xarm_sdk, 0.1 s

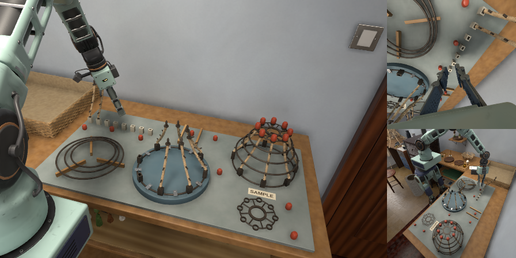R 650 119 133, 20 -25 -95, 78 63 0, 23. Base. Camera -164 -320 686, 81 15 -57, 23 -97 8
arm.set_servo_cartesian([649.7, 118.7, 133.3, -180.0, 18.4, 128.7])
arm.set_gripper_position(143)
base.move(0.0, 0.0, 0.0)

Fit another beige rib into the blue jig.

arm.set_servo_cartesian([661.1, 155.1, 134.4, -180.0, 18.5, 144.7])
base.move(0.0, -0.1, 0.0)
